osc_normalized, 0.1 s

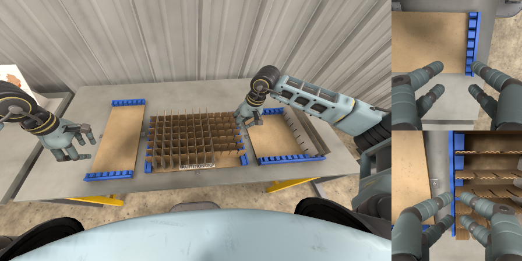R 453 -236 114, 0 0 -100, -1 100 0, 7, tips 18 -12 131, 19 12 130, -19 12 130, -19 -11 131. L 339 356 181, 0 0 -100, -100 -2 0, 34, tips 19 25 131, 19 -25 131, -19 -25 131, -19 25 131. Base. Head -4 57. Camera 123 -5 593, 54 -4 -84, -7 -100 0

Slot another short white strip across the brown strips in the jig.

[-0.001, -0.148, 0.000, 0.000, 0.000, 0.000, 0.83, 0.000, 0.004, 0.006, 0.000, -0.003, 0.007, 0.000, -0.003, 0.006, 0.000, 0.000, 0.000, 0.000, 0.000, 0.000, 0.000, 0.000, 0.000, 0.38, 0.000, 0.000, 0.000, 0.000, 0.000, 0.000, 0.000, 0.000, 0.000, 0.000, 0.000, 0.000, 0.000, 0.000, 0.000, 0.000, 0.000]
